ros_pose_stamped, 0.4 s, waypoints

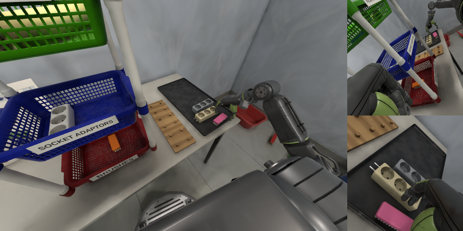R 378 -433 80, -5 -1 -100, 96 29 -5, 65, tips 15 7 124, 24 87 126, 6 87 126, -10 40 66, -21 39 59. L 195 423 342, 15 -27 -95, -48 82 -30, 0, tips 21 -44 80, 17 -48 124, 6 -44 74, -10 -40 66, -22 -39 59. Base. Head -22 48. Camera 92 -29 532, 62 -25 -74, -38 -93 0
right_pose: {position: {x: 0.3778, y: -0.4334, z: 0.0800}, orientation: {x: -0.596, y: -0.802, z: 0.019, w: 0.014}}
right_gripper: {position: 0.0651}
right_thumb: {thumb_x: 0.0147, thumb_y: 0.0069, thumb_z: 0.1244}
right_index: {index_x: 0.0242, index_y: 0.0871, index_z: 0.1257}
right_middle: {middle_x: 0.0061, middle_y: 0.0870, middle_z: 0.1258}
right_ring: {ring_x: -0.0098, ring_y: 0.0403, ring_z: 0.0656}
right_little: {little_x: -0.0214, little_y: 0.0388, little_z: 0.0594}
left_pose: {position: {x: 0.1954, y: 0.4232, z: 0.3421}, orientation: {x: -0.256, y: 0.954, z: -0.150, w: 0.037}}
left_gripper: {position: 0.0000}
left_thumb: {thumb_x: 0.0210, thumb_y: -0.0439, thumb_z: 0.0803}
left_index: {index_x: 0.0172, index_y: -0.0475, index_z: 0.1244}
left_middle: {middle_x: 0.0060, middle_y: -0.0436, middle_z: 0.0745}
left_ring: {ring_x: -0.0104, ring_y: -0.0402, ring_z: 0.0664}
left_little: {little_x: -0.0222, little_y: -0.0386, little_z: 0.0594}
base: {forward: 0.0000, left: 0.0000, turn_left: 0.000}
head: {pan: -0.385, tilt: 0.837}

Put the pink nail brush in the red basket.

right_pose: {position: {x: 0.3808, y: -0.4290, z: 0.0361}, orientation: {x: -0.592, y: -0.805, z: -0.014, w: -0.010}}
right_gripper: {position: 0.0542}
right_thumb: {thumb_x: 0.0147, thumb_y: 0.0119, thumb_z: 0.1244}
right_index: {index_x: 0.0241, index_y: 0.0818, index_z: 0.1257}
right_middle: {middle_x: 0.0061, middle_y: 0.0800, middle_z: 0.1259}
right_ring: {ring_x: -0.0099, ring_y: 0.0402, ring_z: 0.0657}
right_little: {little_x: -0.0212, little_y: 0.0388, little_z: 0.0594}
left_pose: {position: {x: 0.1953, y: 0.4231, z: 0.3421}, orientation: {x: -0.256, y: 0.954, z: -0.150, w: 0.036}}
left_thumb: {thumb_x: 0.0215, thumb_y: -0.0448, thumb_z: 0.0806}
left_index: {index_x: 0.0171, index_y: -0.0477, index_z: 0.1246}
left_middle: {middle_x: 0.0060, middle_y: -0.0436, middle_z: 0.0744}
left_ring: {ring_x: -0.0104, ring_y: -0.0402, ring_z: 0.0663}
left_little: {little_x: -0.0221, little_y: -0.0384, little_z: 0.0598}
base: {forward: 0.0000, left: -0.0001, turn_left: 0.000}
